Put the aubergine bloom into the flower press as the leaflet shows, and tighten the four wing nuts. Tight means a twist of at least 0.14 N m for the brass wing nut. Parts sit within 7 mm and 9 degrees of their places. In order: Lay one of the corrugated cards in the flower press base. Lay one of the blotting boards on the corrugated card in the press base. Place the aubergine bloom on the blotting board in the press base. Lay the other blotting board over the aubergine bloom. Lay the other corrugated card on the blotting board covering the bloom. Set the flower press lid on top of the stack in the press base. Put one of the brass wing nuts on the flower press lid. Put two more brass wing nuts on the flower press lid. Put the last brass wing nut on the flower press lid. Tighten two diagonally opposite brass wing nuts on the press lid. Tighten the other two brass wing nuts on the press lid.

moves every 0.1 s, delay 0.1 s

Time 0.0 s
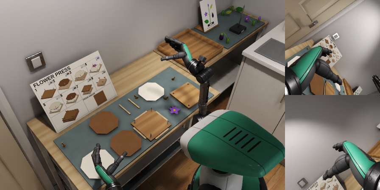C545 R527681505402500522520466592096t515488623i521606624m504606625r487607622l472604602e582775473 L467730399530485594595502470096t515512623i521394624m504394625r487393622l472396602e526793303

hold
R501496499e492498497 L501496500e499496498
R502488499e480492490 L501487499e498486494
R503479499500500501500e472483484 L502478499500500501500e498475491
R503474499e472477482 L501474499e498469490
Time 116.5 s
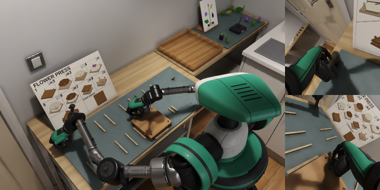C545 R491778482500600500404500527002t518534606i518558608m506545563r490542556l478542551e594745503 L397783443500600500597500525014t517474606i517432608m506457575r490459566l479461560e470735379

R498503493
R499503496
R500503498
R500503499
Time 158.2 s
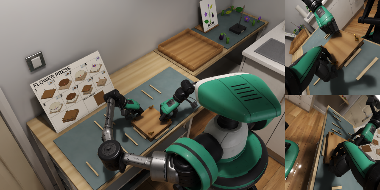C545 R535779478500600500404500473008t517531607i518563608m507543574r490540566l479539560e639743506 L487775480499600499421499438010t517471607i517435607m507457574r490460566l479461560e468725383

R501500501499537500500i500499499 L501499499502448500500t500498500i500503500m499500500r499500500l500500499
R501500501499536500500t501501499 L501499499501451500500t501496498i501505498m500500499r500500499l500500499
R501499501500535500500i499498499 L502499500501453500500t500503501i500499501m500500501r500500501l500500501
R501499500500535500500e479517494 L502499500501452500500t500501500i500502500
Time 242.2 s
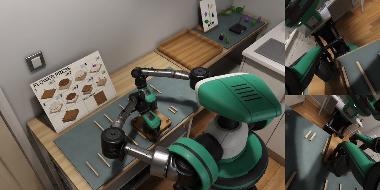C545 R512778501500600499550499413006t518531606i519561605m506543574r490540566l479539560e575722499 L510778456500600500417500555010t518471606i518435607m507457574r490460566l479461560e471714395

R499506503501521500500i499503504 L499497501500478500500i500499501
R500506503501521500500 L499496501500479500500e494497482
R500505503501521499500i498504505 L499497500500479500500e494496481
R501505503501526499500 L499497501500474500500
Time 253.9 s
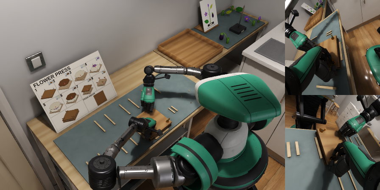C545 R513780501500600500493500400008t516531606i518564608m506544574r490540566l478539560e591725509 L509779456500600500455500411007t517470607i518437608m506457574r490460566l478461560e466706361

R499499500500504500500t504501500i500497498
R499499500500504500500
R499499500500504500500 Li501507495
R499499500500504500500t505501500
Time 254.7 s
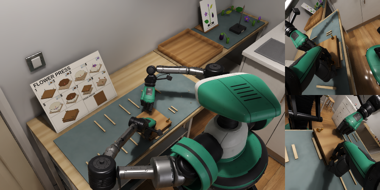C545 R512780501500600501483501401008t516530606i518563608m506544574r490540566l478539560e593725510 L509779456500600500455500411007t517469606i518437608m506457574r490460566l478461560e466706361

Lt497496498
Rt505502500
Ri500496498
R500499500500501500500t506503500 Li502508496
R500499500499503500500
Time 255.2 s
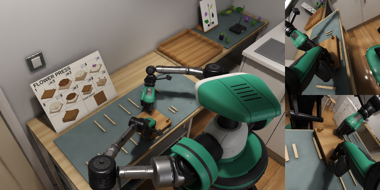C545 R512780501500600501486501401008t517530606i518563608m506544574r490540566l478539560e593725510 L509779456500600500455500411007t517469606i518437607m506457574r490460566l478461560e466706361

R500499500499505500500
R500500500499506500500
R500500500500505500500 Li501508496
R500500500500499500500t506504500 L500500500500500500500
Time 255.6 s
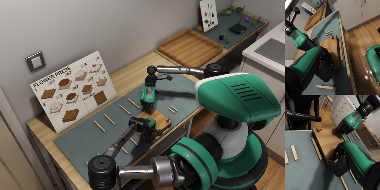C545 R512780501501600500480500402008t517530606i518563608m506544574r490540566l478539560e594726510 L509779456500600500455500411007t517469606i518437608m506457574r490460566l478461560e466706361

hold
hold
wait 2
R500499499500499500500t506499501i499500498 L500500500500499500500t496501501i501503497
R500499499500497500500t506498500i499502498 L500499499500497500500t496502500i500501497
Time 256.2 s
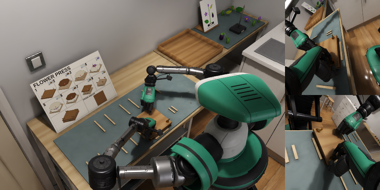C545 R513780501501600500483500401008t518531607i518563608m506544574r490540566l478539560e593726510 L509779456500600500456500410007t517469606i518438607m506457574r490460566l478461560e466706361

R499498500500494500500t505497500i499503498 L500498499500494500500t496503500i500500497
R499496500500492501500i498503499 L501496499500491500500t497503500i500499498
R500491499500490501500t501498500i498502500 L501491500500489500500t499502500i500499499
R500487499500489500500t496497500i499503501 L501487500500488500500t501503500i499497501
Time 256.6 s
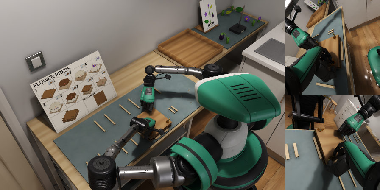C545 R512779501500600500492500400013t523528607i518566606m506544574r490540566l478539560e590725509 L509778456500600500465500406011t514473606i518437605m506457574r490460566l478461560e466706360

R500482501500491500500t494492499i499508501 L499482500500489500500t502508501i498490502
R501479502499495501500t494488503i498512503 L497479499500491500500t502510502i498485504
R503478504499502502500t496486509i498515511 L494479499501493501500t499514509i497482512
R506480505499507502500t498486514i499513517 L492481499502495501500t500514514i499486517
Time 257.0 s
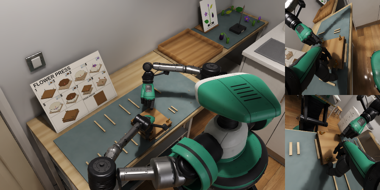C545 R512772501499600500503500400028t516517609i516577609m506544574r490540566l478539560e589722509 L508771456500600500479500402027t515482608i516424609m506457574r490460566l478461560e467704358

R508484508499512503500t500483513i500515513e523493511 L488485499503495502500t501517514i500485513
R509488510499515504500t501482508i500516505 L485488499503495502500t503519508i501484506
R510492512499518504500t501484502i500515500 L483492499503494502500t502517502i500486500e502498486
R510493512499519504500t500490499 L482493499503495502500t499510499i500491498e503497488
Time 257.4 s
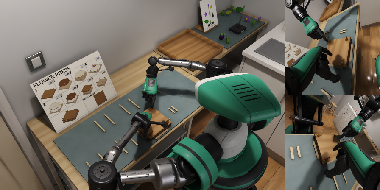C545 R515766505494600499485498401062t516495624i515599625m506544574r490540566l478539560e600720513 L503765456497600504486504401062t517505625i515400625m506457574r490460566l478461560e468703352

R510494512499520505500t499495499 L482494498504495502500i500497499
R510493512499519505500 L481494498504494502500
R511494512498519505500 L482494498504494501500t499501500
R511494512498519505500 L482494499503494502500
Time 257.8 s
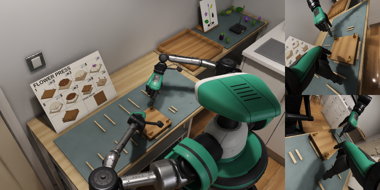C545 R519764510488599500459495409072t515488623i515605624m506544574r490540566l478539560e614721516 L495763455494599509494509401070t515512623i515395624m506457574r490460566l478461560e469704347

R511494512499519505500 L481494499504494502500
R510493512499519505500 L481494498504494502500
R510494512499519505500 L482494498504494502500
R510494512498519505500 L482494498503495502500
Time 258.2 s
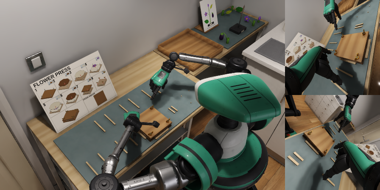C545 R523761515481598503437490423072t515488623i515605624m506544574r490540566l478539560e627721516 L487760455491599514502514401071t515512623i515395624m506457574r490460566l478461560e471706342

R510493512498519505500e530494496 L482494498503495502500
R511494512499519504500 L482494499504494502500
R511493511499519504500 L481493499504494502500
R511494511499519505500 L481494498504494502500
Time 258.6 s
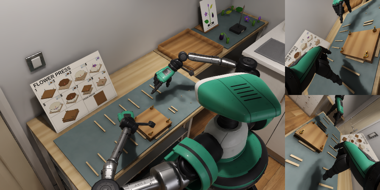C545 R527759520476597507419484443072t515488623i515605624m506544574r490540566l478539560e639719514 L480758454488598518510519402071t515512623i515395624m506457574r490460566l478461560e472707338

R510494512499519505500 L481494498504494502500
R510494512499519505500 L482494498504494502500
R510494511499519505500 L482494499503494502500
R510494511499520505500 L482494499503494502500
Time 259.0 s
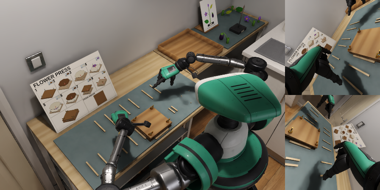C545 R531756525472595512408477467072t515488623i515605624m506544574r490540566l478539560e648717511 L472755453483596522517525405071t515512623i515395624m506457574r490460566l478461560e473708335

R510494511499520505500 L482494498504495502500
R510493512498519505500 L481494498504495502500
R510493511498519505500 L481494498504494502500
R510494511499519504500 L482494499504494502500
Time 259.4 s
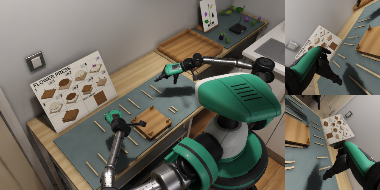C545 R535754530470594518405470493072t515488623i515605624m506544574r490540566l478539560e655715507 L464753453479595525523530407071t515512623i515395624m506457574r490460566l478461560e474709333

R511495511499519504500 L482494499504494502500
R510494512499519505500 L482494498503494502500
R510494512499519505500 L482494498503494502500
R509494511499519504500 L483494498504495502500
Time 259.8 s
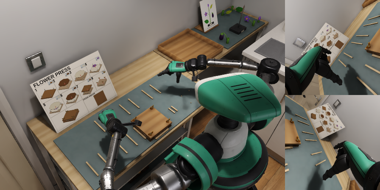C545 R539751534470592525408465519072t515488623i515605624m506544574r490540566l478539560e660714505 L457751452475593528530535411071t515512623i515395624m506457574r490460566l478461560e475709332

R508494509499516504500 L485495499503496501500
R507495507499513503500 L488496499502496501500
R505497506499509502500 L492497500502497501500
R503498504500506501500 L495498500
